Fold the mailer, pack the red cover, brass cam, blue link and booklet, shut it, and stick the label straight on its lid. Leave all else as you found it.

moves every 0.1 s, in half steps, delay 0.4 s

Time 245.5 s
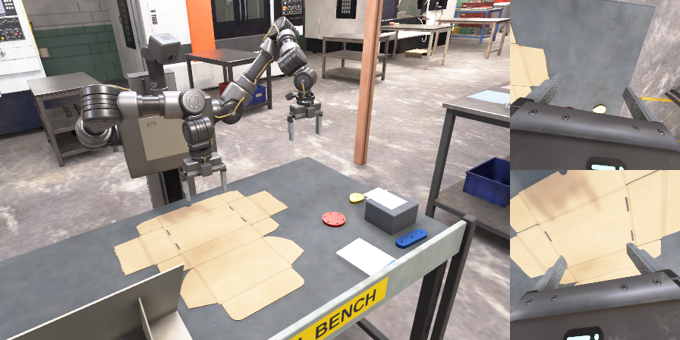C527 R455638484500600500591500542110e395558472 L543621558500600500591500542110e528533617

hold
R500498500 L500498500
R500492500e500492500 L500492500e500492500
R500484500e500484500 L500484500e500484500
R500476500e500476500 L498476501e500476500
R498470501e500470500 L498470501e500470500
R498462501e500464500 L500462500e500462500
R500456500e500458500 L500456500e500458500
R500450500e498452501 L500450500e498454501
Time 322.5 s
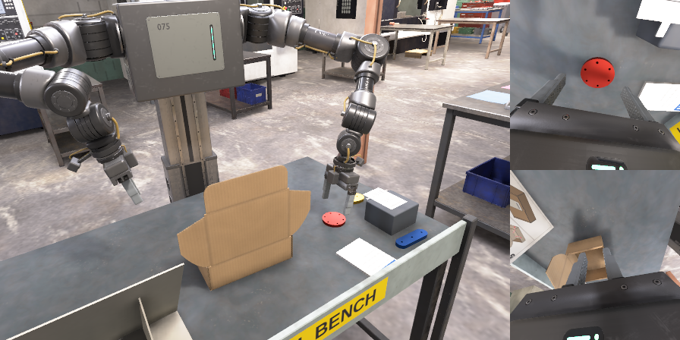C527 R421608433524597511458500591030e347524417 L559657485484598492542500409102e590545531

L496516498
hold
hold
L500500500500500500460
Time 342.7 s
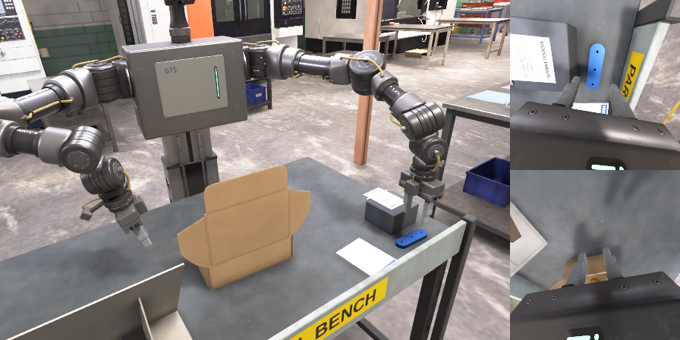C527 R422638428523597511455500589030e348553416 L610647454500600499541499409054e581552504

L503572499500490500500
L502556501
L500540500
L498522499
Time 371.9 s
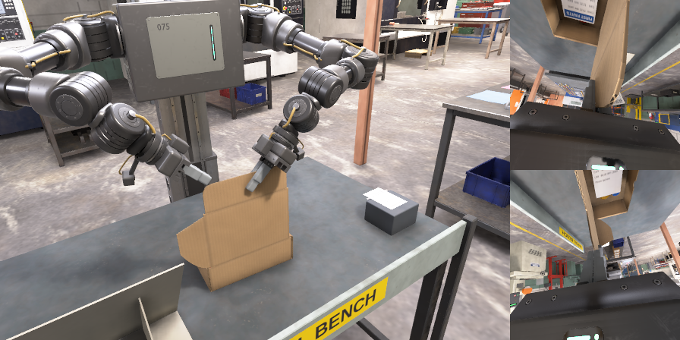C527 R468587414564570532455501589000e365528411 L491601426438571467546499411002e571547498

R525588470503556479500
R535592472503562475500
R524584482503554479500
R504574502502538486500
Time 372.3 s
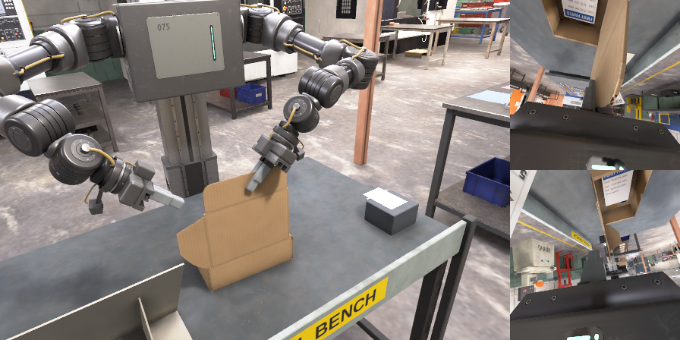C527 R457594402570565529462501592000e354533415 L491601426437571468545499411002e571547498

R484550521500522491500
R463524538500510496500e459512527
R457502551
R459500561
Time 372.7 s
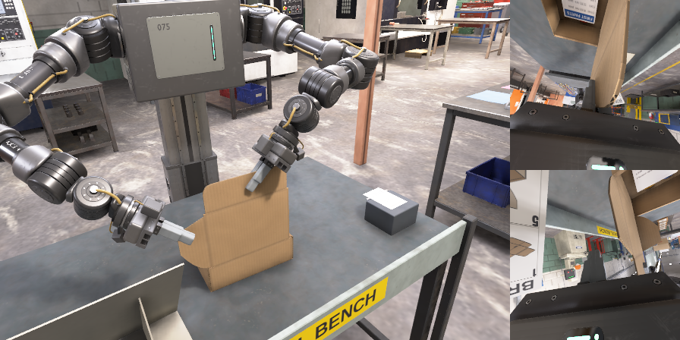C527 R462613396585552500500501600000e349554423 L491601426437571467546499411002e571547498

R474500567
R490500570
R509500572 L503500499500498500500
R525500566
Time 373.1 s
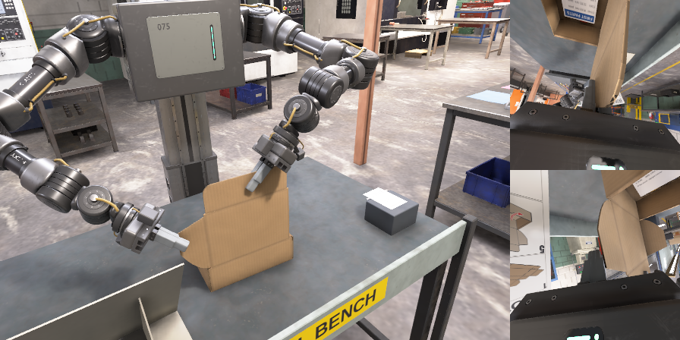C527 R455622402587548488514500599000e342559429 L491601426437571467545499411002e571547498

R543500559
R559500544e543526489
R570498525
R574500505
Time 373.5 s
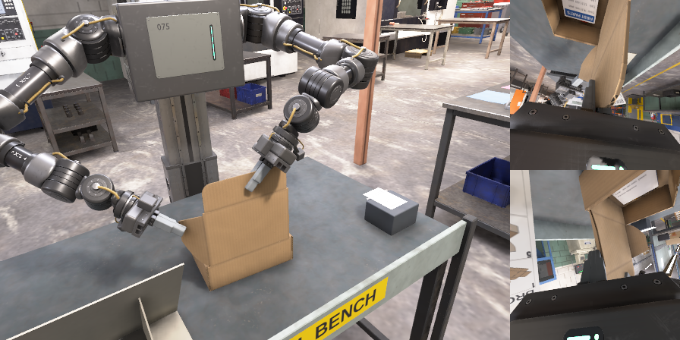C527 R452622416587548487514500599000e336561434 L491601426437571469544500410002e571547498

R569500489
R556500479
R537498477
R517498486
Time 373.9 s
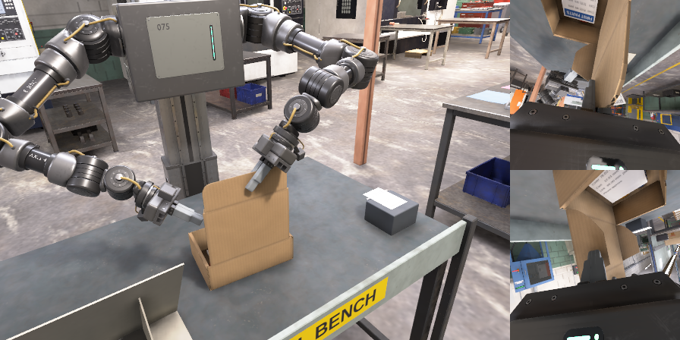C527 R463622425587548488514500599000e344566433 L491601426437571468545500410002e571547498

hold
hold
R467498516 L489502510477502487500
R430498528 L485504519453502477500
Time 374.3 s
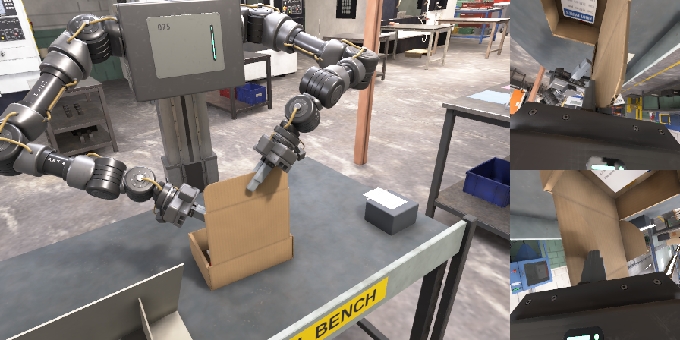C527 R475622422587548488514500599000e354569429 L492601426437571468545499411002e571547499

R406498512e419470523 L486506526443500472500
R403494487500500500540e425456516 L485508524441500471500
R414486467499494502540 L487510518441500471500
R426474460499486508540 L489510515441500471500
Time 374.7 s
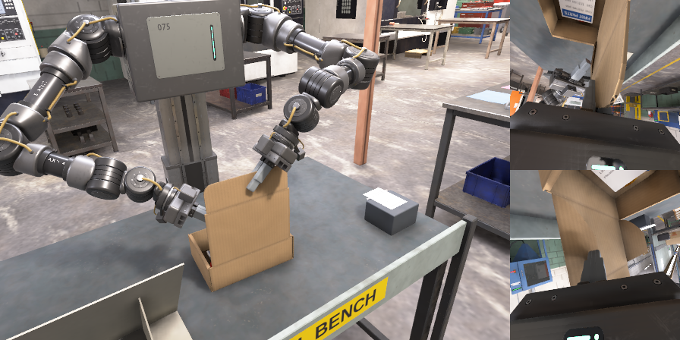C527 R474622422587548488513500599000e352569430 L492601426438571466546497411002e572548500

R451460467498472519540 L493512515443500472500
R471450482496456529540 L493512516444500474500e467608586
R482446492495450535534 L495514515444498474500e454606587
R486446492495448540500 L497516512442498473500
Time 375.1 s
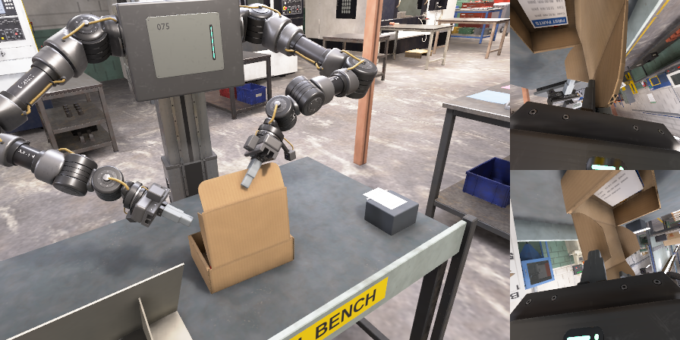C527 R453621422587549489512500599000e336560434 L488602431454561435538448424002e575559510

R502452495498452543500 L498516510441500471500
R525460498503458546500 L498518510439500470500
R554470502510468551500 L499518508439498470500
R581476506512476556500e707432440 L499518506439498470500
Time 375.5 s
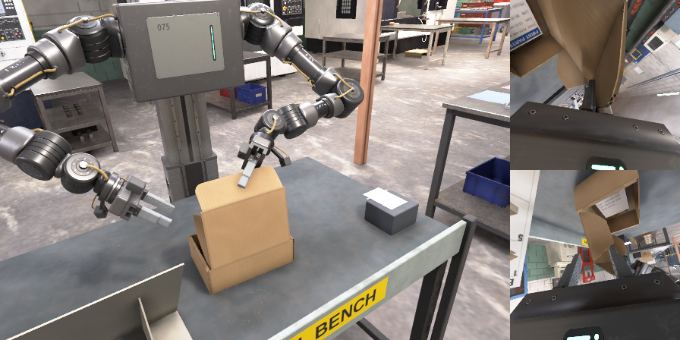C527 R445611417577563510485503599057e335544427 L486605435463539416524416451002e569579527

R600484512512484556500e732436463 L500518504441498471500
R611490517512488556500e751444498 L498518504443500472500
R606500528509494544500e719458525 L499516502444500473500
R595514541504498524500e661482533 L500516500443498472500
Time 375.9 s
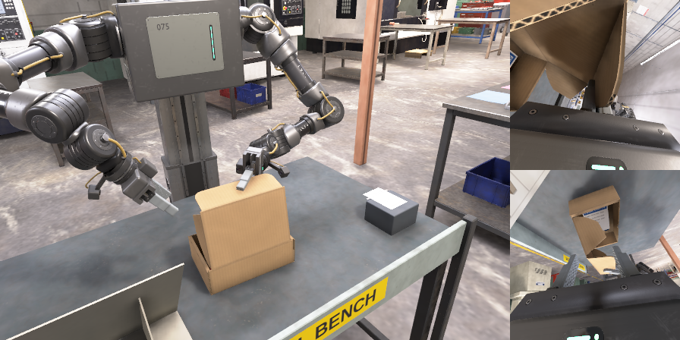C527 R449602417547582531457491590063e359531413 L486608437469507405504400491002e557594539

R566532543500498509500 L499512502457498478500e451516478
R529552537 L495506502481500489500
R510562531500500500500
R507560527500500500486
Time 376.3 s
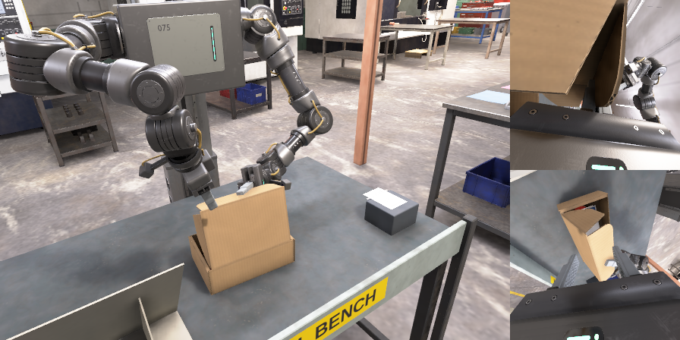C527 R471601420512590542457466584063e406520411 L486612437466474410484407533002e548601539

R505548522
R502526514
R500510509
hold
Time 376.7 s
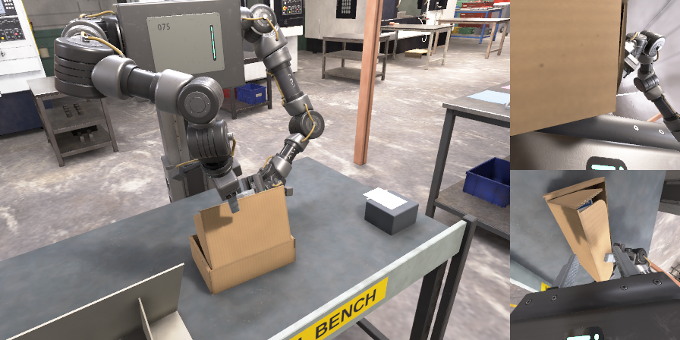C527 R480610428507590543457464583063e419525415 L486614437464460416475417550002e541603536

hold
L502498496500500500518
hold
hold
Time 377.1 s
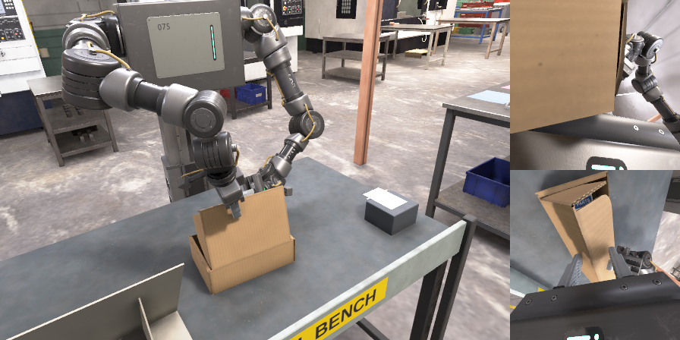C527 R481616431507590542458465583049e420530416 L486614438464460416475417550002e541603537

hold
hold
L509508519
L521524551
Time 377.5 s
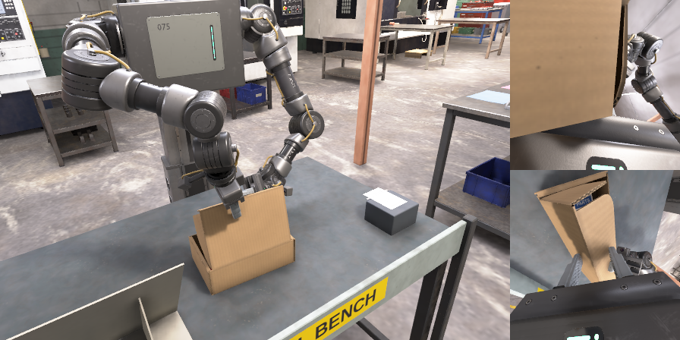C527 R480617431507590542457465583050e420530416 L486614437464460416475417550016e541603537

L529530566505500502500
L529524562516502509500
L525516547529506518500
L520508529544508524500
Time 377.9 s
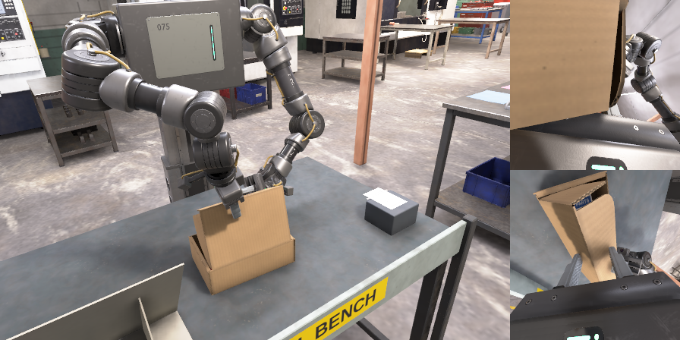C527 R480617431507590542458464583050e420530416 L487615440464460416475417550020e542603537

L518502519555510529500
L517500516558512531500
L517500516560512532500e572444515
L516498518560510532500e570440505
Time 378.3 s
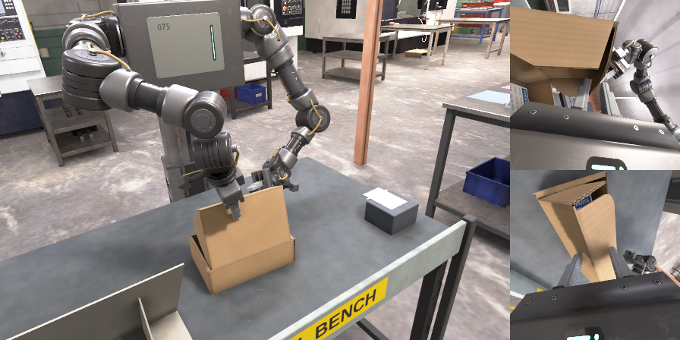C527 R480617431507590542458464583050e420530416 L493620452465471411484408536020e549601549

L515498520560510532500
L512500521558512533500
L514498522559512534500
L514496522560512532500
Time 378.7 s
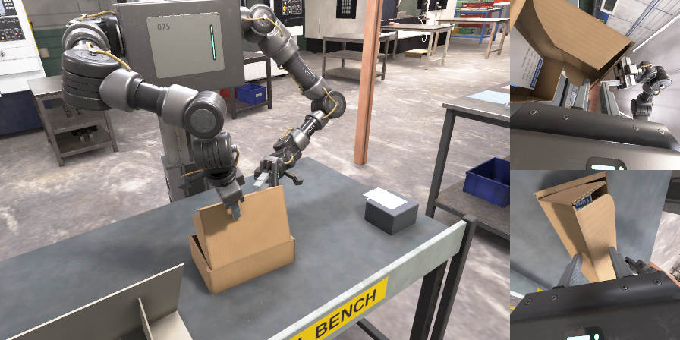C527 R480617431507590542457464583050e420530416 L496620455461498408505400500020e564591555

L512496523560512532500
L512496523560512532500e543428469
R498506505495500498500 L513494525562512533500e537430466
R493510515486500492500 L513492525560512532500e528440467
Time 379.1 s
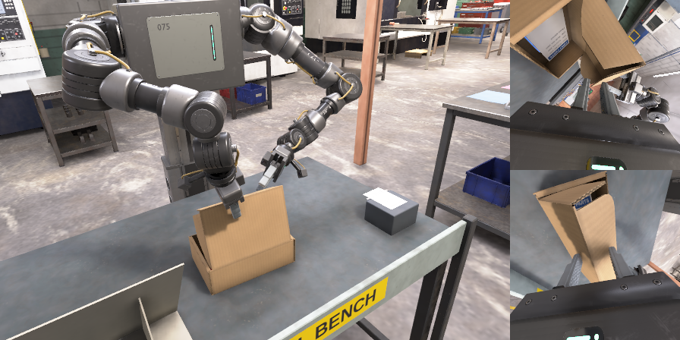C527 R480617431507590542457464583050e420530416 L498620460451527417527414456020e577577555

R491512520481500489500 L516492523559514529500e520450465
R488510521481500489500 L520494520555516525540e514456460
R489510519483500490500 L533498510546522510540e509458447
R491512520483500490500 L552504497536532494540e503456431
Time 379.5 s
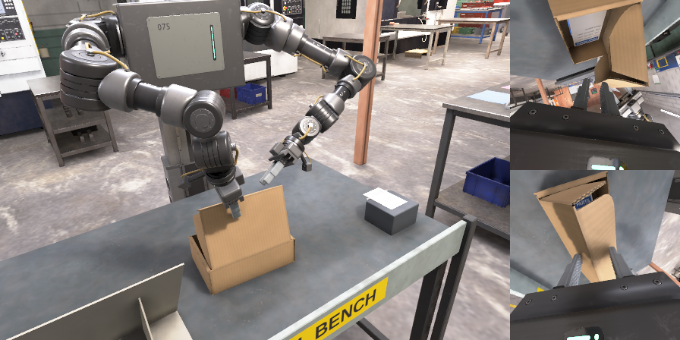C527 R480617432508592539457468584050e419530416 L501618466435548441539455420020e586563550

R491512520483500490500 L569510483523542479540e495448405
R489512519483500490500 L580516473512552468540
R490514517482500492500 L577522460505556460540
R490516517480500491500e492506499 L564524450499556458540
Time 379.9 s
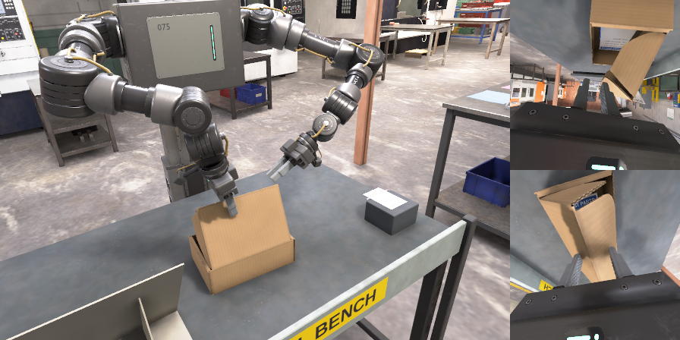C527 R478619436515595528455482588050e410532413 L506618470424555466534489407021e590553542

R490516517481500489500 L544528437492556459527
R491516516483500490500 L523532425488556459500
R491518516482500492500 L506538415485558460500
R491520516482500492500 L495542405482558461500
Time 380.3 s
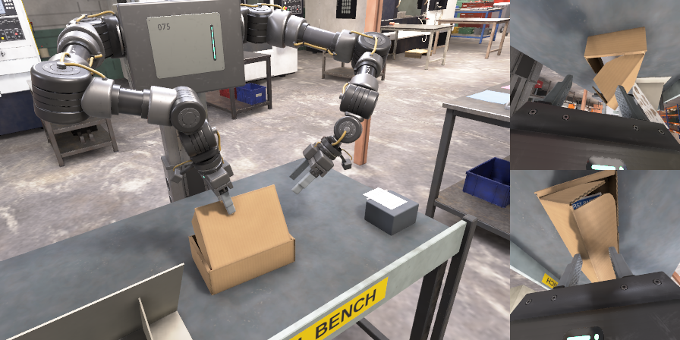C527 R476622440522597514455497589050e406534413 L522621465431573498500497400079e587541520

R493514510486500492500 L481542406479554469500
L468544411478550475500
L448548421481544485500
L429550430480538495500
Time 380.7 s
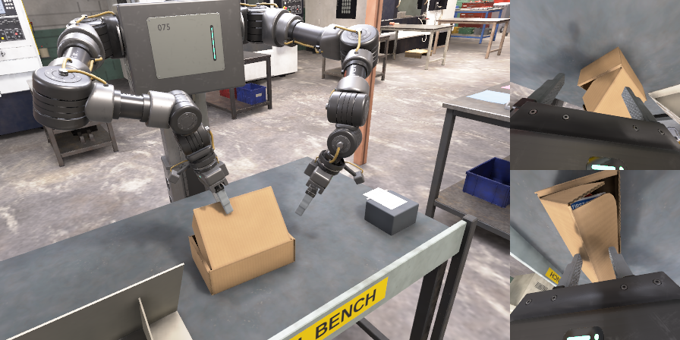C527 R474625444530595499455515588050e405537413 L529629448462591516454496411106e570534493

L409552439480532506500
L396554448482528516500
L398552463485522519500
L411546477485518518500
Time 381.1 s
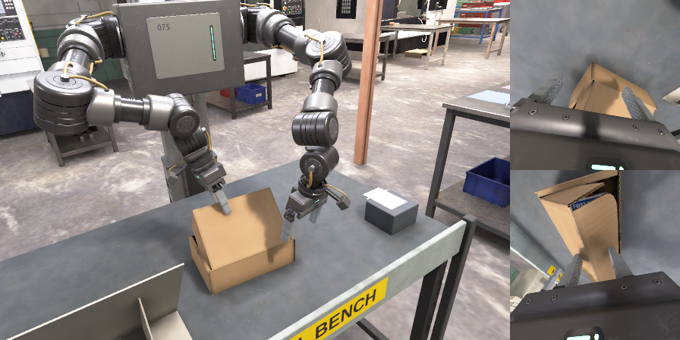C527 R474627445533594495456520587049e405540413 L521639431481597512426494432106e547536475

L435536497491512511500
L459530517
L474522523498502504500
hold
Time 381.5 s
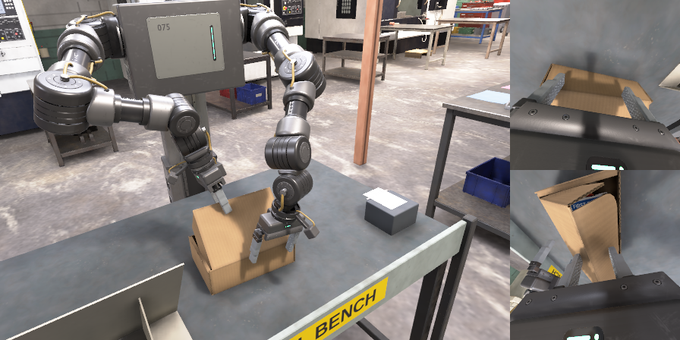C527 R474627445533594495456520588049e405539413 L502650422473596505417479448106e529546471

hold
hold
R497516507485500493500
R493530516473500488500
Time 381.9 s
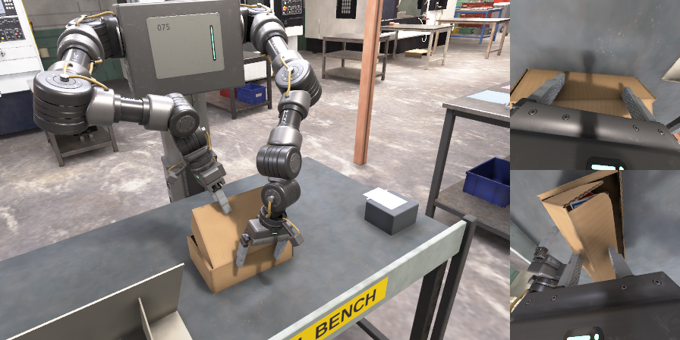C527 R473626445532595495456520587049e405539413 L495655424470595503416475452106e527551472

R491536520468500483500
R494536519468500483500
R494536517470498484500e500558524
R496538518470498484500e499550522
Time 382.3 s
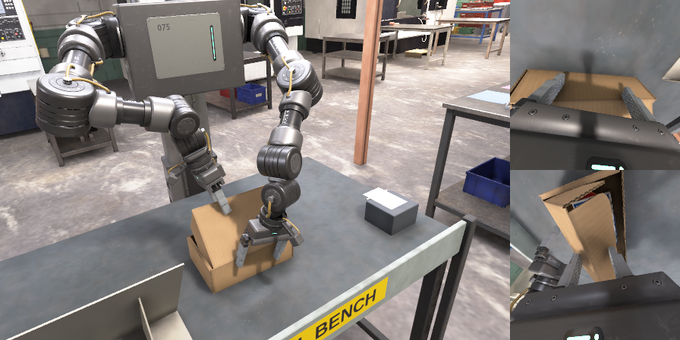C527 R473629446535593489456527586050e405541414 L495655424470595503416475452106e528551472

R497538516472500485500e521522516
R493534515477502487500e558488513
R495522511495500498500e515502505
R495512511514500508504e447538500
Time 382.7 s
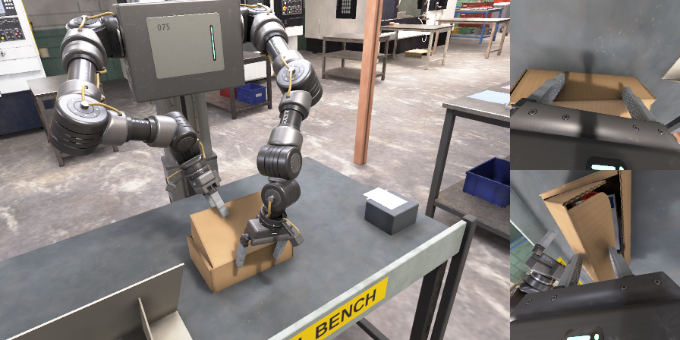C527 R471636450546583469461551577050e406553418 L495655424470595503416475452106e528551472

R494510508527500512500e423550505
R493510506531500514500e452530504
R496508505530500516500
R498508505530500516500
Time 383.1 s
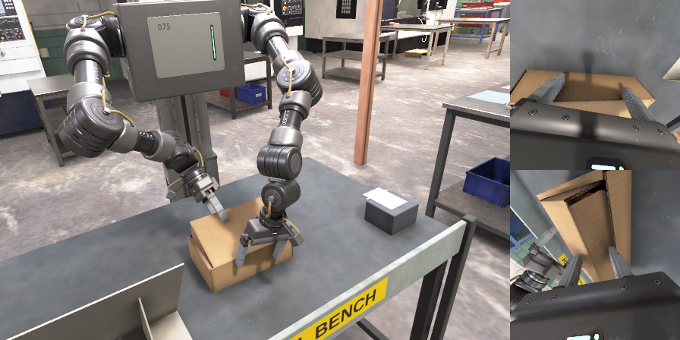C527 R470642452550576459464561570050e411555420 L495655424470595503416475452106e527551472

R500510504532500517500
R498510504532500517500
R497510501530500516500
R497510501532500517500 L497500501
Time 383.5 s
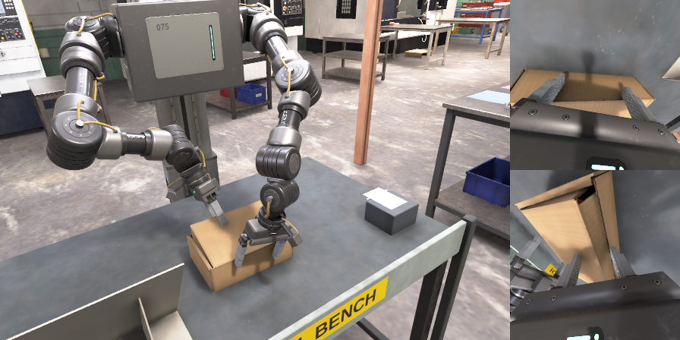C527 R469644454540589478458539582054e401562421 L494655424470595503416475452106e527551472

R499510502532500517500
R502508501528500515500
R502504501518500508500
hold
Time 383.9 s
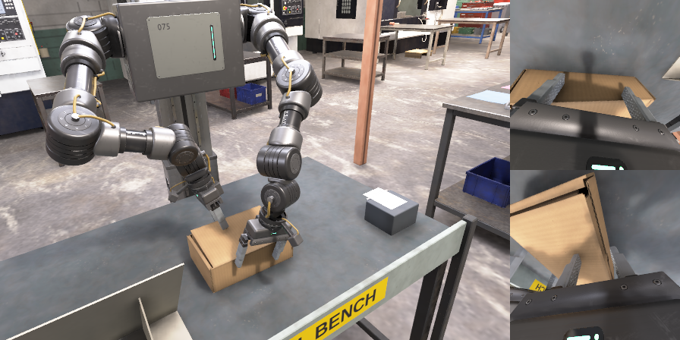C527 R469646455529596500455514588054e401559419 L494655424470595503416475452106e527551472

hold
R497472497500500500460 L506462492
R491444485500500500460e492454479 L515428487502498501460
R480432458498500499460 L527424508505488502460e561440501
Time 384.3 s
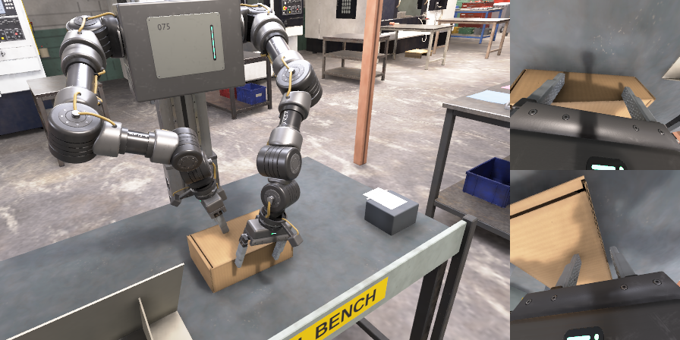C527 R469647455521596516455495589054e402557419 L494655424469595503416475452106e527551472

R467438432496500498460 L533444544511476505460e589456523
R459442416496500498464 L543462579517466510460e615478548
R456444412496498498500 L548476603521460512460e624496570
R456442412496498498500 L552482614523456513500e622506584
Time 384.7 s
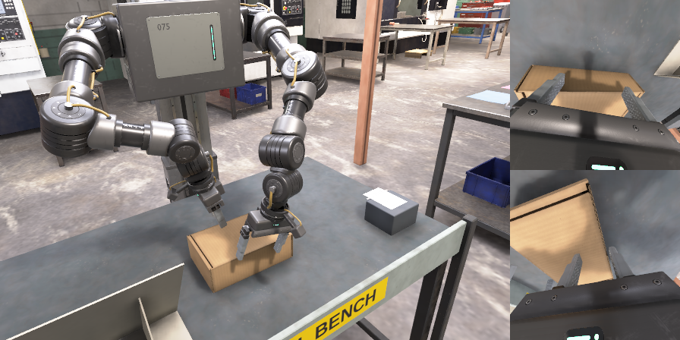C527 R467640452521596516455495589043e401553417 L496646423469595503417475450106e531546471

R460446418496500498500 L551484615523456513500e613508595
R475468449 L551484615523456513500e603508602
R490490482 L550484617523456513500e596508612
L551484615522454514500e588506621
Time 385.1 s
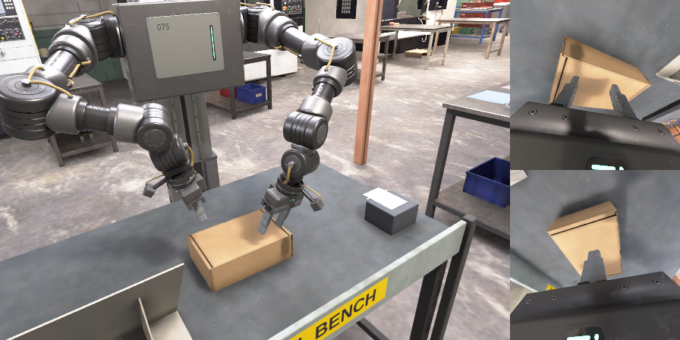C527 R458627434523596513454498589000e389540411 L505639440462592506434478428050e553540480

L554486613520456514500e576502627
L560490604510458511500e569498639
L566498592499460508500e559494650
L576506579484464501500
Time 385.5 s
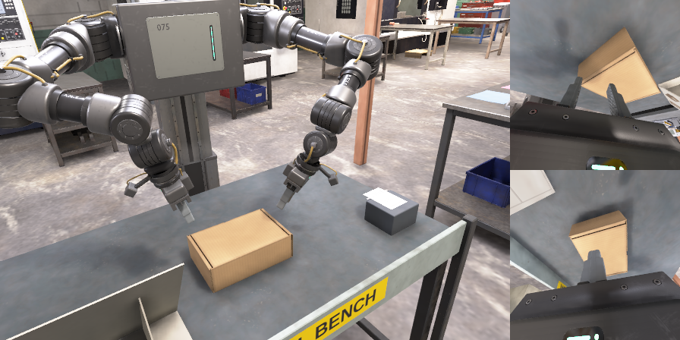C527 R454621425524596512455500589000e381534410 L514635462453588506460485410046e576541502

L585512565469468497500
L599520554453468492500
L605522545444470488500
L611522542441470484500
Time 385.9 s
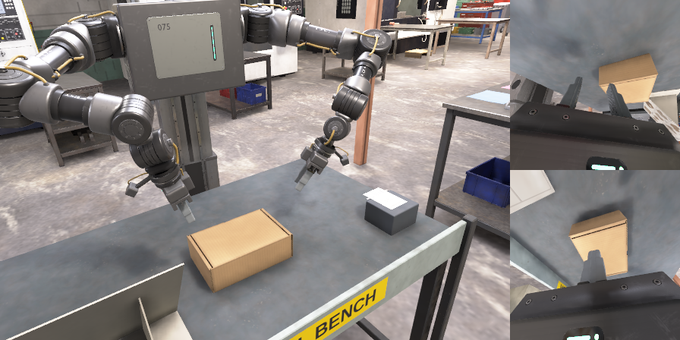C527 R454621425523596512455500589000e381534410 L529634486446584493494488401046e591541532

R498500499 L613520541439470483500
L613520542439470483500
L614518543440470482500
L613518542440470482500e475582502
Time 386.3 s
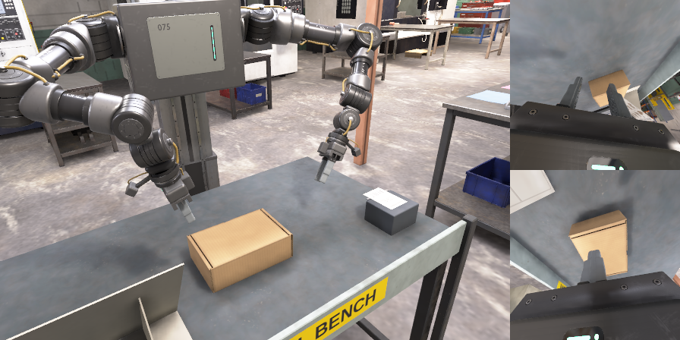C527 R454621425523596512455500589000e381534410 L547637496455579459512460409046e595539567

L600518532444474483500
L570522501459484488500
L541528473475492493500
L519518467486496496500
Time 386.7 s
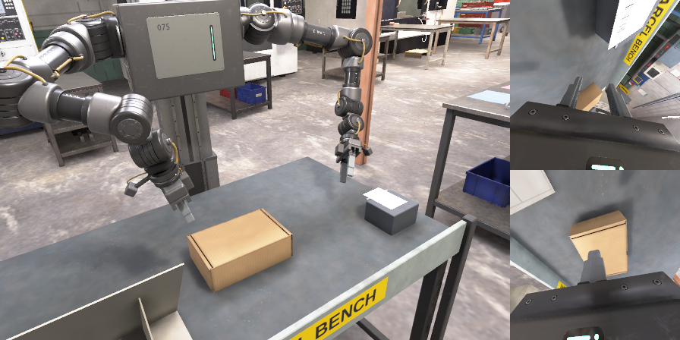C527 R454621425523596512455500589000e381534410 L575641506481553418523421443046e591542583

hold
hold
hold
hold
